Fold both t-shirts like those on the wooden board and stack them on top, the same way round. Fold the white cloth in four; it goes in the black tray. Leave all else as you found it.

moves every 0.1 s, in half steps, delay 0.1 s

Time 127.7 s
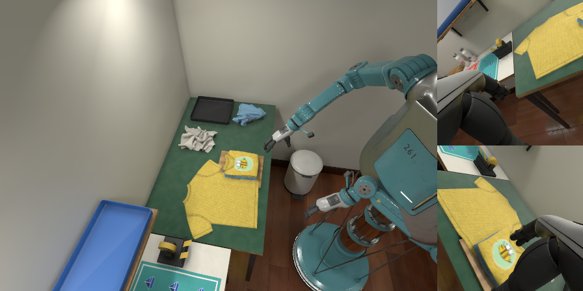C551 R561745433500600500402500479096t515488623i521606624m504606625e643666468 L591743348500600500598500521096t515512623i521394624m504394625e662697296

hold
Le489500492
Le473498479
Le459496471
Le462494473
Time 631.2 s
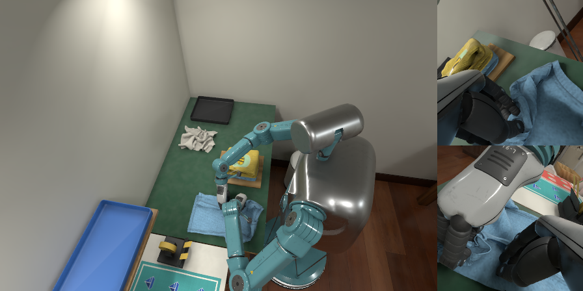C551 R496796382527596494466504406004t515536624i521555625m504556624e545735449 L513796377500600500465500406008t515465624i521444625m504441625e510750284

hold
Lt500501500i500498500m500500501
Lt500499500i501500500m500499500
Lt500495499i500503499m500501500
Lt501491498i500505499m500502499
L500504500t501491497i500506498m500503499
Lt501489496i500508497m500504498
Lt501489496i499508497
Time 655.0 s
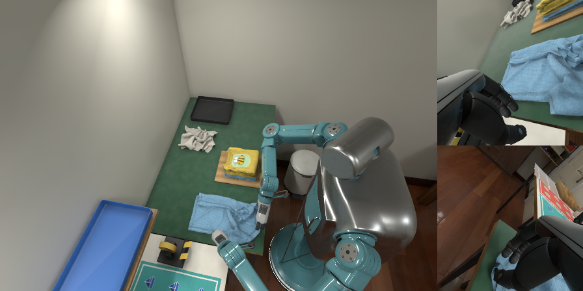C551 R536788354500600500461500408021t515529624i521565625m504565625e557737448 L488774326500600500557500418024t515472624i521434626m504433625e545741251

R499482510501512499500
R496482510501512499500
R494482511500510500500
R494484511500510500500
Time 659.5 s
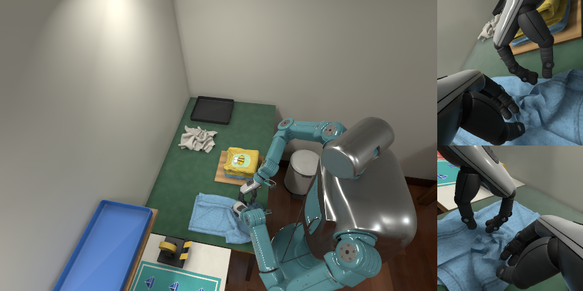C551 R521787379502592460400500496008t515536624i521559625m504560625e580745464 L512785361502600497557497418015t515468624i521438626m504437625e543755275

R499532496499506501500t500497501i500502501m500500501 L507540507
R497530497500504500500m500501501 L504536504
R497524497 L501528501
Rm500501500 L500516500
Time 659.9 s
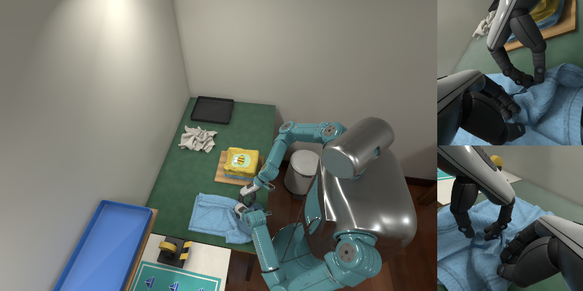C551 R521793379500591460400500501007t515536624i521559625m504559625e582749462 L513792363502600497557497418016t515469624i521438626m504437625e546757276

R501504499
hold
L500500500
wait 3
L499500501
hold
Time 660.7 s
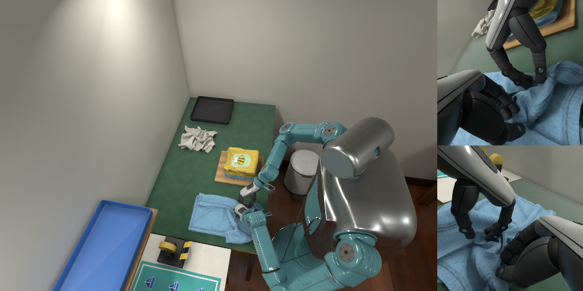C551 R521794378500591460400500501010t515535624i521560626m504559625e583750462 L513794363502600497557497418016t515469624i521438626m504437625e547758275

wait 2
R500502500
R500504500
hold
R499502499
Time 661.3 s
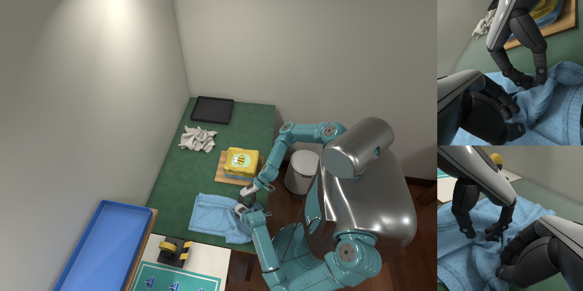C551 R521794378500591460400500501010t515535624i521560626m504559625e583750461 L513794363502600497557497418016t515469624i521438626m504437625e547758276

R500502497
R500504497
hold
R500502500
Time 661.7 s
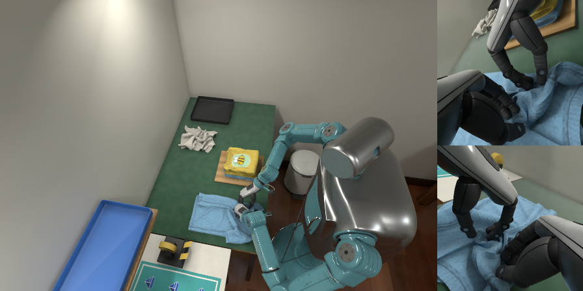C551 R521795378500592460400500501010t515535624i521560626m504559625e583750461 L513794363502600497557497418016t515469624i521438626m504437625e547758276

R500502500
R500504500
hold
R500504497
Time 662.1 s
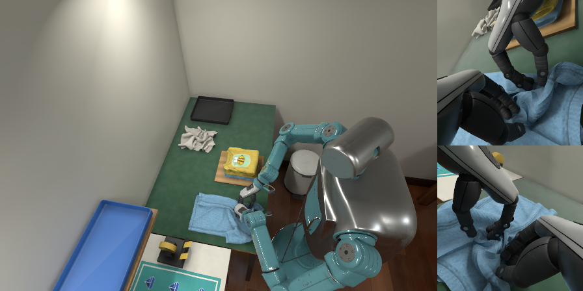C551 R521795378500592460400500501010t515535624i521560626m504559625e583750461 L513794363502600497557497418016t515469624i521438626m504437625e547758276

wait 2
Rm500501501
hold
Rt499499500
hold
Rm500501501
R501504499t500499500 L500502500
L500504500
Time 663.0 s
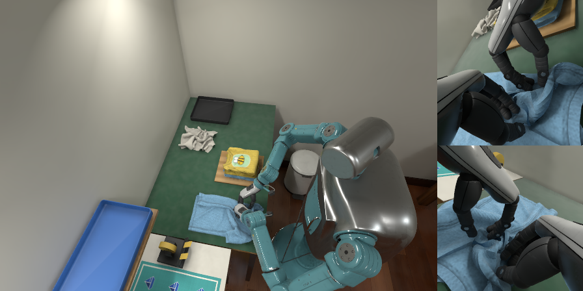C551 R521796378500592460400500501010t515534624i521560626m504559625e583751461 L513794363502600497557497418016t515469624i521438626m504437625e547758276

L500504500
Rm500502501 L500504500
Rt500499500 L500504500
L500504500
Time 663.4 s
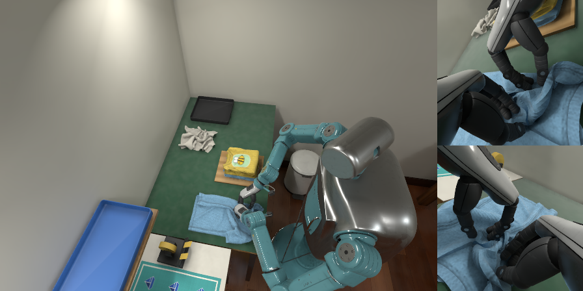C551 R521796378500592460400500501010t515534624i521560626m504559625e583751461 L513795363502600497557497418016t515469624i521438626m504437625e547758276

L500504500
hold
Rt500498501 L500502500i500500499
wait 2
Rt500499500 Li500499500
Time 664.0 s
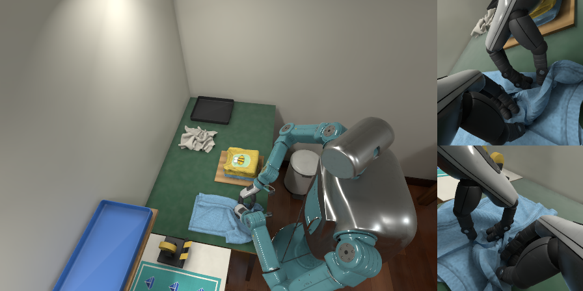C551 R521796378500592460400500501011t515534625i521560626m504559625e583751461 L513795363502600497557497418016t515469624i521438625m504437625e547758276

Rm500502502
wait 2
R500506497
Rm500503501 L500502500t501494498i500503499m500502499
R501504499 Lt501488497i500507498m500504499
Lt502485495i500508497m500504498
Rt501500500 L500502500t501490497m500503499
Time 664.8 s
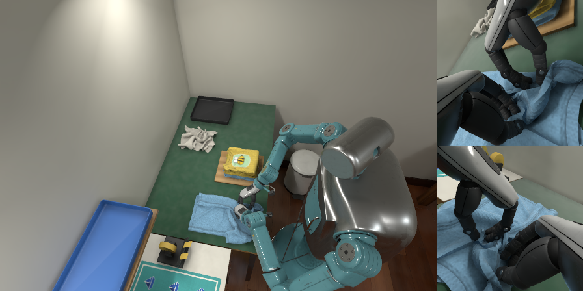C551 R521796378500592460400500501011t515534624i521560626m504559625e583751461 L513795363502600497557497418005t516461622i521442624m504440624e547758276

Rm499503501 Lt501494498i500504499m500502499
L500502500
Lm500502500
R500506500m500503502 L500502500
Rt500500501 Lt500497499i499502499
L499502499t500499500i500501500m500501500
Lt500501501i500500501m500500501
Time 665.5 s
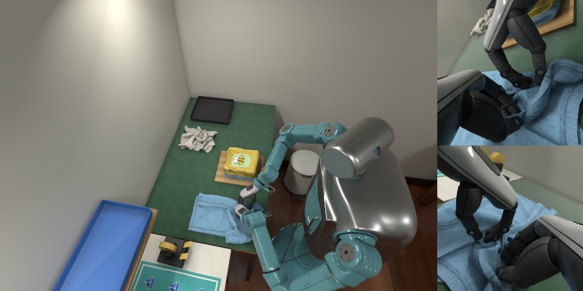C551 R521796378500591460400500501010t516534625i521560626m504559625e583751461 L513796363502600497557497418001t516459622i521443623m504442624e548759276

Rt499500500m500504502 L499502499t500502501i500499501
L499502501t500502501
Lt500502501
L500502500t500502501
Lt500502501i500498501
Rt499499499
hold
L500504500
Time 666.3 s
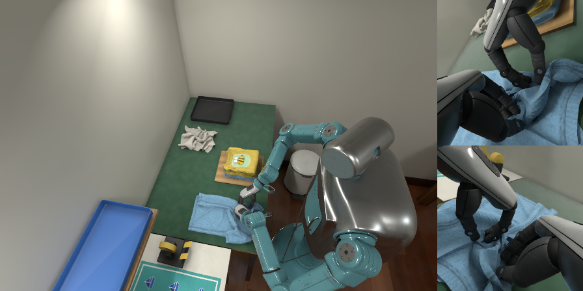C551 R521796378500592460400500501010t515535624i521560626m504559625e583751461 L513796363502600497557497418006t515464624i521442625m504442625e548759276

hold
Rt500499500 L499502501t500501500
L499502501499500499500t500499500i500499500
Rm500505502 Lt500495499i500501500m500501500
Lt501491497i500504499m500502499
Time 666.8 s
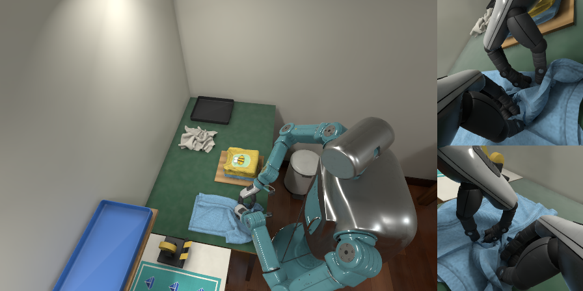C551 R521796378500592460400500501010t515534624i521560626m504559625e583751461 L513796363502600497557497418006t515464624i521443624m504442625e548759276

Rt500499501 Lt501490497i500505499m500503499
Lt501489496i500507498m500504499
Lt501489496
L499504501t501488496i499507497
Li499508497m500504498
L500502500
hold
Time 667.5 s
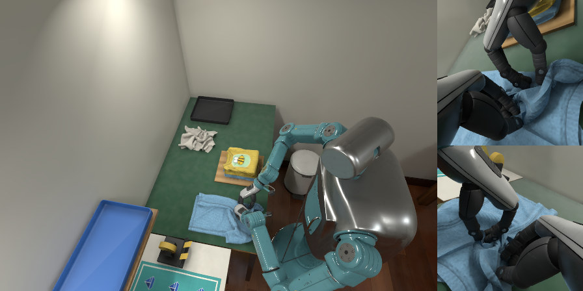C551 R521796378500592460400500501011t515534624i521560626m504560625e583751461 L513796363502600497557496418000t515460623i521444625m504444624e547759276

Lt501487495
hold
hold
L497504500
Rm499504503
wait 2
L499502499
Rm500505502 L499498499501500501500
L499494499
Rt500499500 L499492499503500503500
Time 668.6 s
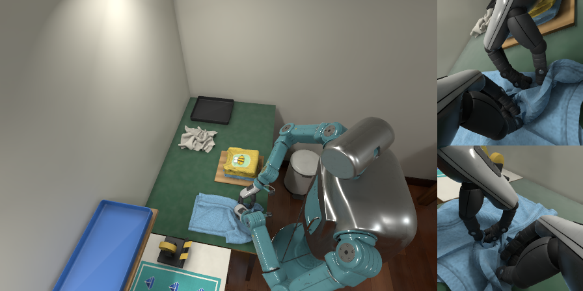C551 R521796378500591460400500501010t515534625i521560626m504559626e583751461 L513796363502600498557497418000t515459623i521444625m504444624e547759276

R501504499t501500500 L500488497
Rt501500500 L499488496504500501500
Rt500500501m500505502 L497488497
Rt499500500 L499490496504500501500
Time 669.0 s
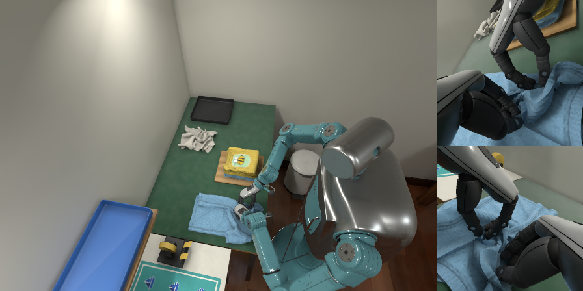C551 R521795378500592460400500501010t516534624i521560626m504560626e583751461 L513794362500600500557500418000t515459623i521444625m504445624e548758275

L499490496503500503500
L499492493503500503500
Rt500499500 L497492494503500503500
L497494494504500501500
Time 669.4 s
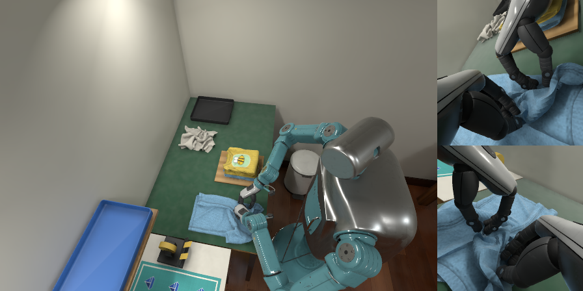C551 R521795378500592460400500501010t515535624i521560626m504560626e583751461 L512792361498600502557502418000t515459623i521444625m504445624e548758273

L499494493504502501500
Rt500499500m500504501 L497496492504502501500
L496498490503502503500
L496498490503502503500
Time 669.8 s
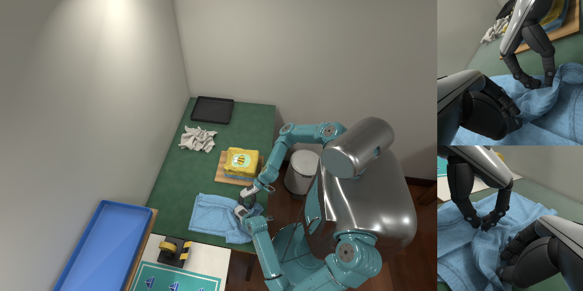C551 R521796378500592460400500501010t515534624i521560626m504560625e583751461 L512790360497600505556506417000t515459623i521444625m504445624e549757270

L499496490503502503500
L497496489504502501500
R499506499 L496498487
L494498489503502503500
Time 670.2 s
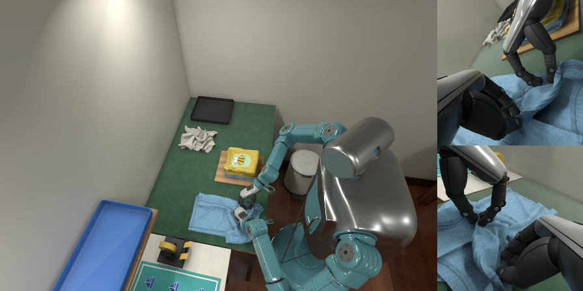C551 R521796378500592460400500501010t515534624i521560626m504560625e583751461 L511790358496600507554509417000t515459623i521444625m504445624e550757267

R500504500t500498500 L494498489503502503500
Rm499504503 L496500487
L497500489503502500500
L497500489503502503500
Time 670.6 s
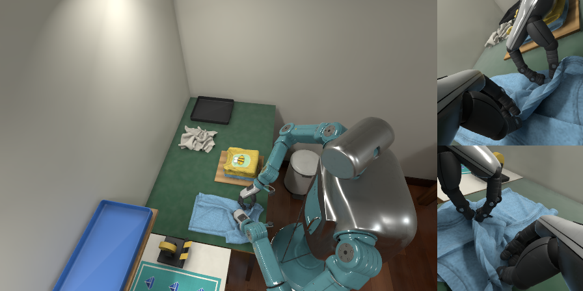C551 R521796378500591460400500501011t515534624i521560626m504560625e583751461 L510789356494599509553511416000t515459623i521444625m504445624e550756264

R500506500 L496500487
Rm500504502 L496500487501500501500
Rt499500501 L494500489503502500500
L496500490
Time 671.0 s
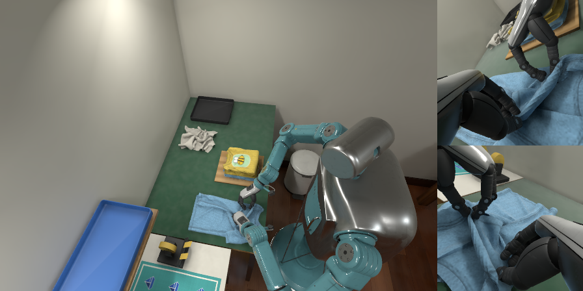C551 R521796378500591460400500501011t515533624i521560626m504559625e583751461 L510789353493599511552513416000t515459623i521444625m504445624e551755261

Rm500504502
L499500496501500501500
hold
hold
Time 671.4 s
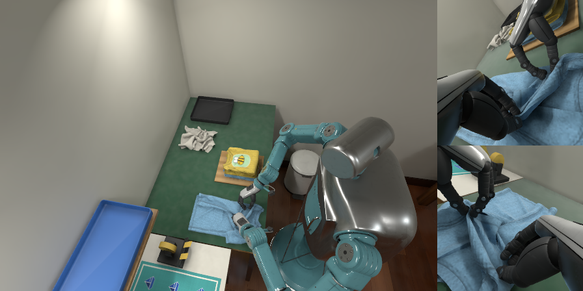C551 R521796378500591460400500501010t515534625i521560626m504559625e583751461 L509789352493599512552514416000t515459623i521444625m504445624e552754260

Rm500504502
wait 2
L501504504503502503500
Rt499499500 L500508508506504503500
L501512510507504504500
L501510510507504504500
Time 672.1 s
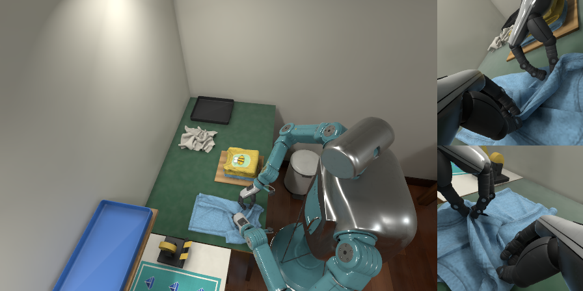C551 R521796378500592460400500501010t515534625i521560626m504559625e583751461 L509790353491599514550516415000t515459623i521444625m504445624e553755259

L503506506506504503500
Rt500499499
L500502500
Rm500505502
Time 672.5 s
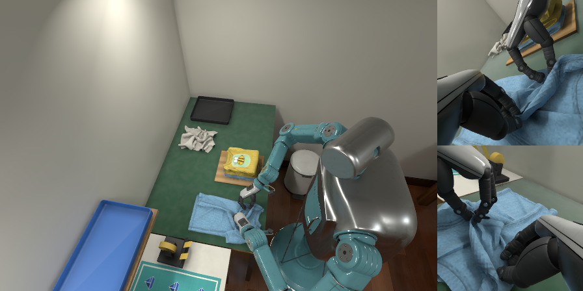C551 R521796378500592460400500501010t515534625i521560626m504559625e583751461 L510791354490598518548521415000t515459623i521444625m504445624e554755259

hold
R500502500
R500500500
R500500503t501501500i500497499m499500500
R500502506t501505499i500494498m500498499
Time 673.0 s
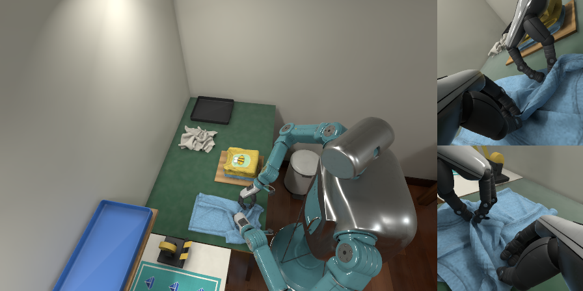C551 R521795378500592460400500501011t515534624i521560626m504560626e583751461 L510791354490598518548521415000t515459623i521444625m504445624e554755259

R501502510t501507498i500493498m500496499
R503502511
R503502511t500503499
R501504510t500500501i500501500
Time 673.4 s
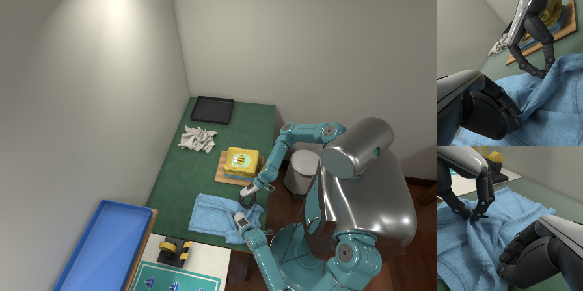C551 R521796379500592460400500501001t516539622i521553624m504557625e584750462 L509791354490598518548521415000t515459623i521444625m504445624e554755259

R501504510t500498501
R501504510i500501501
R503504511t499497501i500501501
R503504511i500501501m500501501
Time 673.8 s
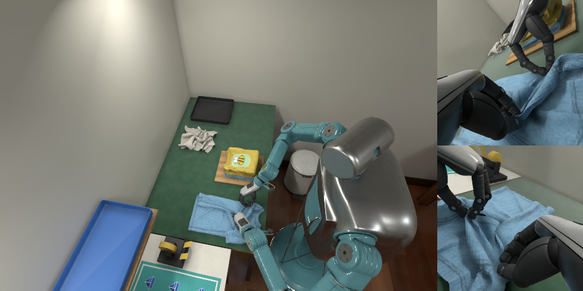C551 R521796381500591459400500501001t516539623i521554624m504556624e585749463 L509791354490598518548521415000t515459623i521444625m504445624e554755259

R503504511
hold
hold
Rt499498500
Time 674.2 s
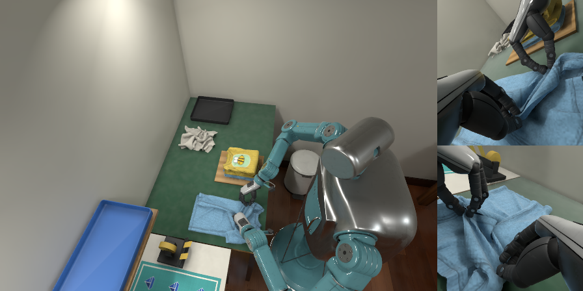C551 R522796383500591459400500500004t516537624i521555625m505556625e586749464 L510791355490598518548521415000t515459623i521444625m504445624e554755259

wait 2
L500504503501500501500
L501508507504500501500
Rt500499501 L503510508506500503500
L503510508506500503500
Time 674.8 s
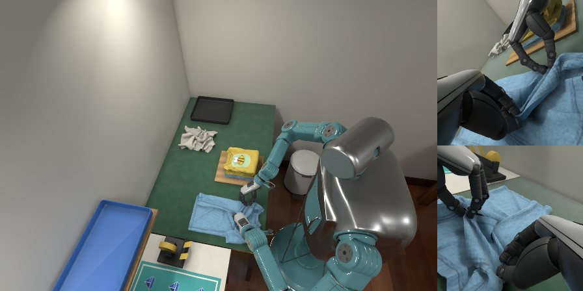C551 R522796383500591459400500500005t515536623i521555625m505556625e586749464 L510792355489597519548522415000t515459623i521444625m504445624e555756259

L501510510506498503500
L503510508506498503500
L503508506
L500504503501500501500
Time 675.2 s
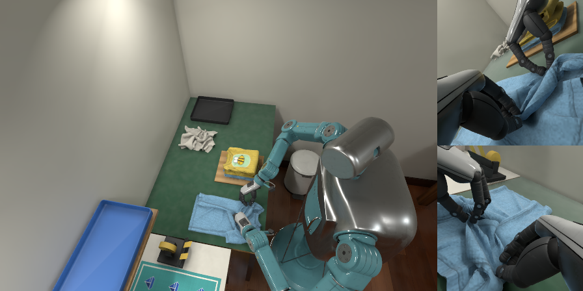C551 R522796383500591459400500500005t516535624i521555625m505556625e586749464 L510794357487596523548527416000t515459623i521444625m504445624e557758260

hold
hold
hold
R500498503i500501500 L500498497t501489496i500508497m501503499
R501490504t500499500i500503500m500502501 L500498494t501496499i500503499m501500500
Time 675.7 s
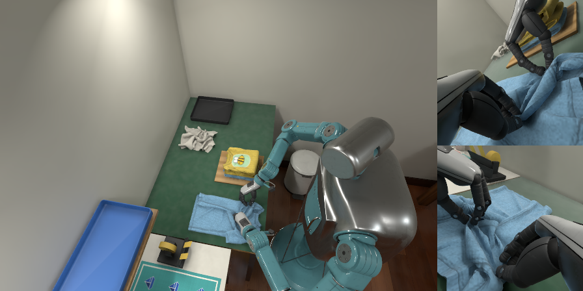C551 R522796383500591459400500500005t515535624i521555625m505556625e586749464 L510794357486596524548527417000t515459623i521444625m504445624e557758260

R500484506t500496500i500507500m500506500 L501498493t500506501i500497500m500495501
R500480506t500498500i500505500m500504500 L501498493t500507501m500496501
R501480504t500495500i500506500m500506500 L500498492t499513501i500491501m499491501
R501480504t500497500m500503500 L500500492t500505501i500496501m500498501
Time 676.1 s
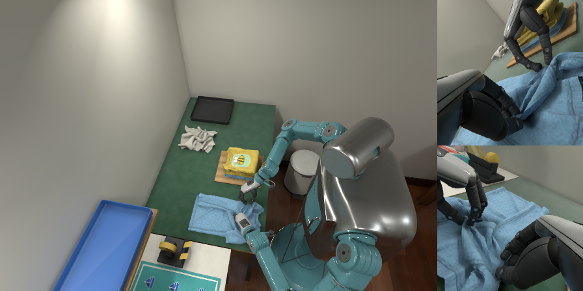C551 R522793384500591460400500501012t515533624i521560625m504561625e586747466 L510794356486596524548528417006t515463624i521442625m504441625e558758259

R500480506t500495500i500505500m500504500 L501500493t500506500i500495500m500495500
R500482503 L501498493
R501488501t500498500 L501498496
R500496500 Lt500501500m500499500
